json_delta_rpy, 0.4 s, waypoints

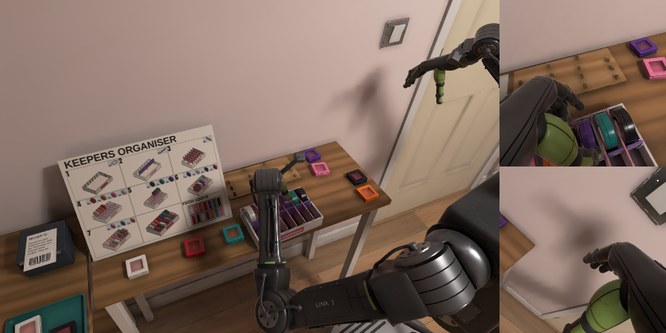R 450 -333 1077, 0 0 -100, 100 0 0, 96, tips 15 -12 123, 21 106 124, 4 106 125, -13 107 122, -28 104 102. L 497 160 864, -16 -46 -87, -99 13 11, 36, tips 15 -12 124, 15 -82 126, 7 -43 74, -10 -39 65, -21 -39 59. Base. Camera -24 613 1621, 61 -39 -69, -54 -84 -1

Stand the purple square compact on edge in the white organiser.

{"right": {"position": {"x": 0.1, "y": -0.3, "z": -0.1}, "rotation": {"roll": 0.0, "pitch": -0.1, "yaw": 0.0}}, "left": {"position": {"x": 27.9, "y": -53.8, "z": 9.5}, "rotation": {"roll": 13.4, "pitch": -13.5, "yaw": -20.7}, "grip": 0.41, "thumb": {"thumb_x": 0.1, "thumb_y": 2.9, "thumb_z": 0.0}, "index": {"index_x": 0.0, "index_y": -2.2, "index_z": 0.0}, "middle": {"middle_x": 0.0, "middle_y": 0.0, "middle_z": 0.1}, "ring": {"ring_x": 0.0, "ring_y": -0.9, "ring_z": 0.5}, "little": {"little_x": 0.0, "little_y": -0.1, "little_z": 0.3}}, "base": {"forward": 0.0, "left": -0.1, "turn_left": 0.0}}
